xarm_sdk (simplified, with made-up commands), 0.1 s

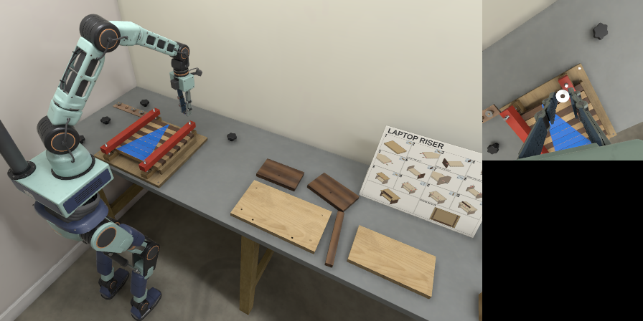R 550 -122 164, -1 0 -100, -25 -97 0, 29. Base. Camera -403 -927 991, 64 34 -68, 48 -87 2
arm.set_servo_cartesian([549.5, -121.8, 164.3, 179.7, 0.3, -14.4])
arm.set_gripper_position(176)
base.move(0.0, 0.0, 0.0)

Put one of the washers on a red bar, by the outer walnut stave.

arm.set_servo_cartesian([549.0, -134.0, 135.5, 179.6, -0.1, -14.7])
arm.set_gripper_position(120)
base.move(0.1, -0.1, 0.0)
